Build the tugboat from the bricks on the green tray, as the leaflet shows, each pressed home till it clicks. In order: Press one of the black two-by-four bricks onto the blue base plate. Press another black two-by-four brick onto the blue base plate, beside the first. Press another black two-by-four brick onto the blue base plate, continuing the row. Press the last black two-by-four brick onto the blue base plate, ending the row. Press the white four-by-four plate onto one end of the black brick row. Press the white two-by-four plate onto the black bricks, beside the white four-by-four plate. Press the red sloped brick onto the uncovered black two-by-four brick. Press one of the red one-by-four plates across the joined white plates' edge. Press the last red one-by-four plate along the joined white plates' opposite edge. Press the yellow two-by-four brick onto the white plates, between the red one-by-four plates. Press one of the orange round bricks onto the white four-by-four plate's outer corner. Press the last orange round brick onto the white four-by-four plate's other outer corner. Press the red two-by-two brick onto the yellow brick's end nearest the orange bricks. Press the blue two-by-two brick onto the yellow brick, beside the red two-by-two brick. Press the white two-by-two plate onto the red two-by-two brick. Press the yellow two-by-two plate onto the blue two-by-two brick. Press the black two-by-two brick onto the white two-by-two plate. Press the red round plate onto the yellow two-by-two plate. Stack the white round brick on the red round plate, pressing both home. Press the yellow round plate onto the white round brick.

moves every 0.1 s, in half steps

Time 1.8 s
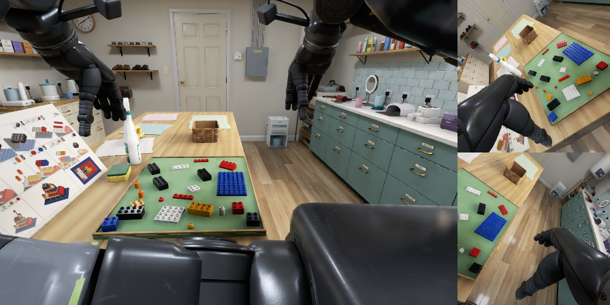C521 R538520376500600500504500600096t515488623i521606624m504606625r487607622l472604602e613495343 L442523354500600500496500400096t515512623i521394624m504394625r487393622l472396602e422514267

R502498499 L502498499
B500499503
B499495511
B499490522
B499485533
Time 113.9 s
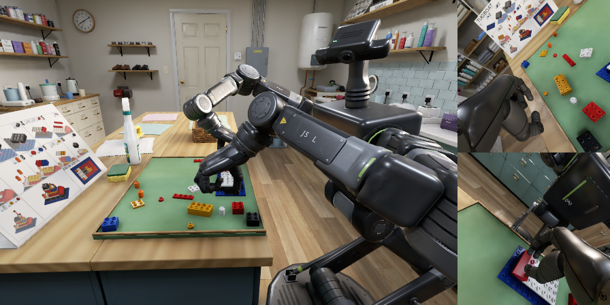C521 R502576437502600501599498516018t515530625i524563625m507563625r490540566l478539560e517510491 L495568364499600500599501487012t517473606i517434607m506457574r490460566l478461559e564536297

R501498504499490498500t500504498i499497499m499496499r500501499l500500499
R503498503499490498500t500502500i500499500m500499500r500501500l501500500
R501498502500490500500t500502500i500498500
R501498502500490500500t500505499i500497499m500498499r500500498l500500499
R503498503500490500500t500500501i500501500m500501500r500500501l500500501
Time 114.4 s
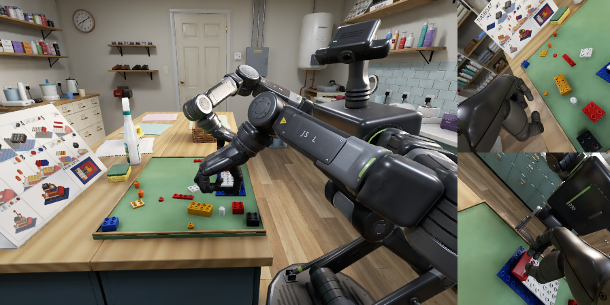C521 R502576437503600500597497524011t516534623i524560625m506560624r490541565l479539559e517511489 L495568364499600500599501487012t517473606i517434607m506457574r490460566l478461559e564536297

R503498503502492499500m500501501e500496487
R503498503502494499500m500502501l500500501
Rt500499500
hold
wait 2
R500504503498500501500
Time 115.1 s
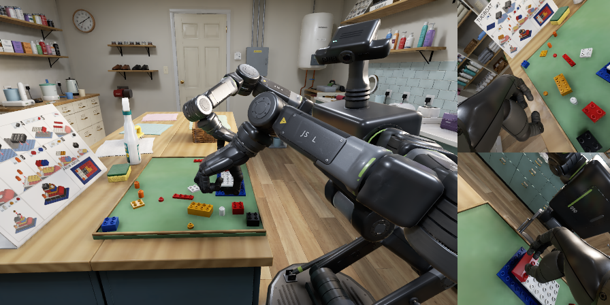C521 R502576437503600501596496527015t515532624i524562625m506562625r490541566l479539560e517510488 L495568364499600500599501487012t517473606i517434607m506457574r490460566l478461559e564536297

R497510503
R498512504
R500512503
R504514502500500503500
R504520502500500503500
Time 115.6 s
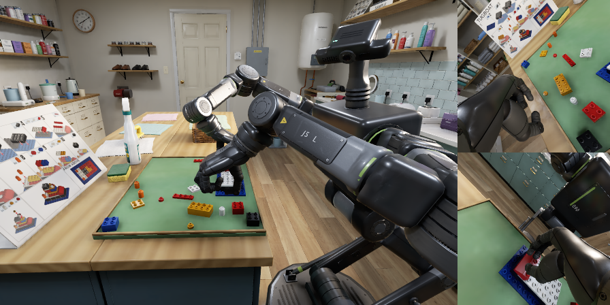C521 R501578437502600501596498527015t515532624i524562625m506562625r490541566l479539560e516511488 L495568364499600500599501487012t517473606i517434607m506457574r490460566l478461559e564536297

R504524502498500504500t500499500
R503528503498500507500
R504532505498500510500
R504532502498500510500t500502500i500499500r500500499l500500499
R501532502502500496500t500506499i499497499m500499500r500500498l500500498
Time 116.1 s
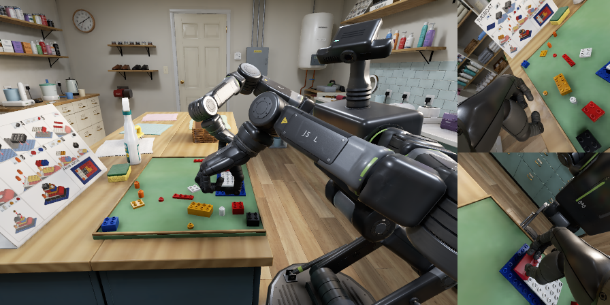C521 R502579437494600498596507527015t516531624i524562625m506561623r490541566l479539560e518509491 L495568364499600500599501487012t517473606i517434607m506457574r490460566l478461559e564536297

R496534501506500479500m500500501r500500497l500500497
R493534501510500468500r500500497
R496534501509500470500r500500497l501501497
R504536505503500487500
R511534504499500506500r499501498l500501498
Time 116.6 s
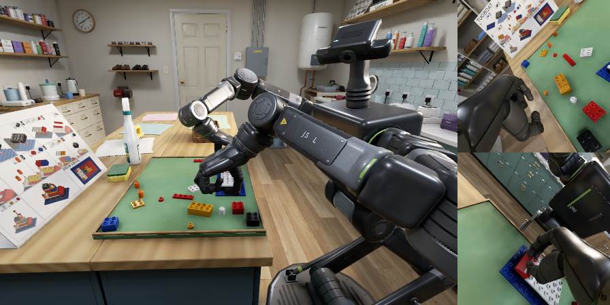C521 R501579437508600502596492527008t516538621i523559624m506564624r491541562l479540555e515514486 L495568364499600500599501487012t517473606i517434607m506457574r490460566l478461559e564536297

R511532504499500511500
hold
hold
hold
R501520502t499498501m500499501r500500499l501500499 L495494507500506500500t501495500i501505500
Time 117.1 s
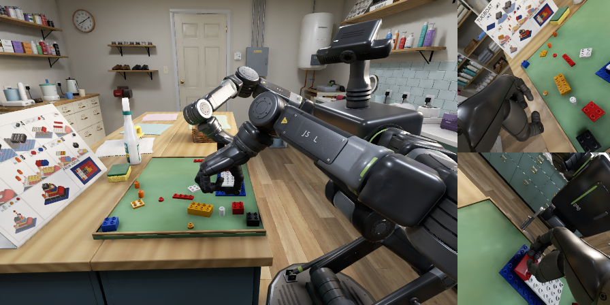C521 R502580437502600500596498527004t516541621i523559624m506561622r490541561l478541555e516513488 L495568364499600500599501487012t517473606i517434607m506457574r490460566l478461559e564536297

R501508502t499499501i500499500r500501498 L492490512500512500500
R501498502t499497502i501500500m500500502l500500499 L484492521500522500500t500496500i500505500
R501488502 L479498528500530500500t500498500i500503500
R501482502m500499501 L477506538501540502500
R503482503500498500500t499493502i500503501m500501501r500499504l500499504 L472510544501550502500t500498500
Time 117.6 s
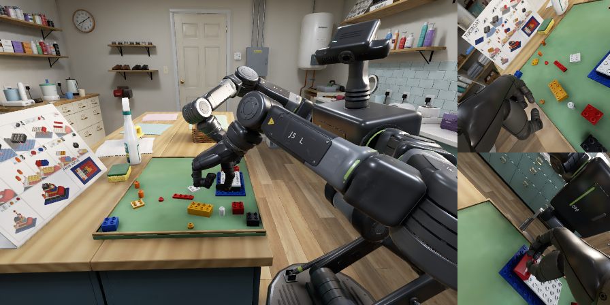C521 R501578437503600501596497527007t516538623i524559624m506561624r490542559l478541553e516512488 L491568369499600501594501466004t518467606i518440608m506457574r490460566l478461559e560537299

R502484506500494500500e505488496 L467514551500558503500t500501500i500501500e462512523
R502484509500488500500l500500503 L462520555501562502500t500499499i500504499m500500499r500500499l500500499e453512534
R499484514500478500500r500500502l501500502 L459524557501566502500t500501500i500501500m500499500r499500500l500501500
R498486520500468500500r500500502 L458526556501566502500t500498499i500502499m500500499r500500499l501500500
R496488524500456500500r500500502 L459528554503566503500t500498501i500499501m500500501r500500501
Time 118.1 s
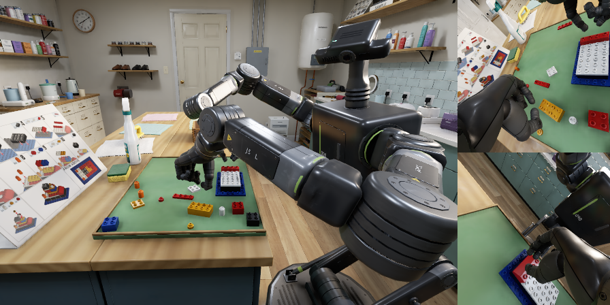C521 R501574440503600501591497541015t515532624i524562625m506562625r490541564l479540558e517509488 L481573382499600502564502423002t518466606i518442607m506457574r490460565l479461559e548541307

R496486529500446500500l500500501 L461530556501566502500
R494486534500440500500r500499501e507488502 L461530556501566502500
R494486536500436500500r500499501l500499501e517470499 L461530556501564502500
R495488538500432500500e523462502 L462530552503560503500
R495488538500432500500e527458504 L467530545501554502500
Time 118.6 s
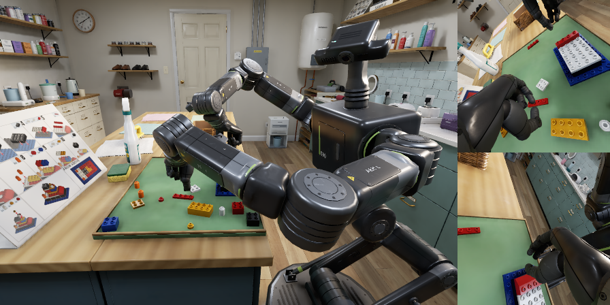C521 R499571447502600502559497581015t515532624i524562625m506562625r490540566l478539560e520504488 L470581395500600504514504401000t518465607i518441608m506457574r490460566l479461559e532548325

R494490536500432500500e524466514 L474524537501546502500
R494490536501432502500 L480524532500538500500
R494492536501432502500 L485518523501526502500
R495492535500432500500e529474535 L491514515498516501500
R495492535500432500500e536470540 L498508507
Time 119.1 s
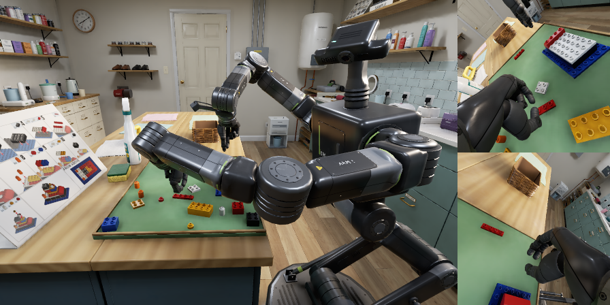C521 R497570456500600503505497600015t515532624i524562625m506562625r490540566l478539560e526497496 L465586402501600505485505401000t518464607i518441608m506457574r490460566l479461559e525550342

R495490535500432500500e534480550 L501502502500502500500
R495492535500432500500e528498565 L502498499501500502500
R494492536500432500500e530504571
R494494536500432500500e529520582
R494494536500432500500e530532589
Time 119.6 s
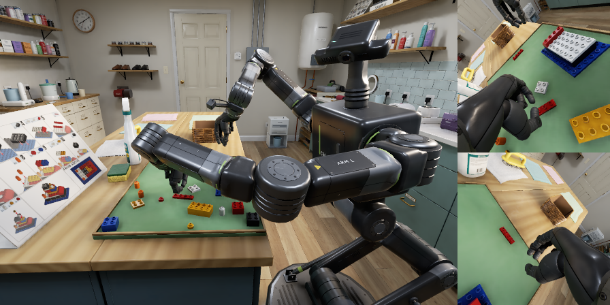C521 R494568465499600502448498586015t515532624i524562625m506562625r490540566l478539560e534496512 L465587402501600505484505401000t518464607i518441608m506457574r490460566l479461559e525550342

R494494536501432502500e537536592
R494494536500434503500e547538591
R495496535500432500500e548558595
R494496534500432500500e548576595
R492496535500432500500
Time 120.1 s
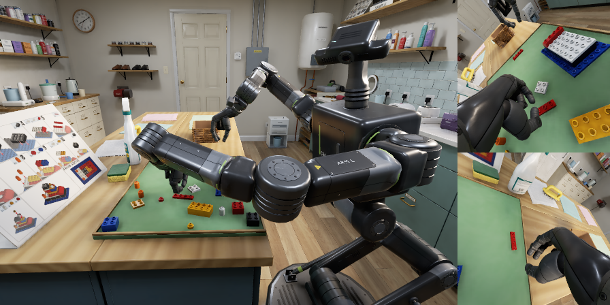C521 R492567474498600501410498542015t515532624i524562625m506562625r490540566l478539560e545509536 L465587402501600505484505401000t518464607i518441608m506457574r490460566l479461559e525550342

R494496536500434500500
R496498532500436500500
R496498529500442503500
R496500524501452502500
R497500518500462500500
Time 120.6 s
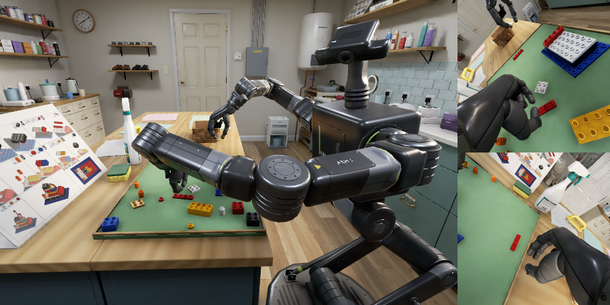C521 R490567482497600500400497493015t515532624i524562625m506562625r490540566l478539560e558525552 L465587402501600505484505401000t518464607i518441608m506457574r490460566l479461559e525550342

R499502511500472500500
R501504507500482500500
R501502504
R503498500500498500500
hold
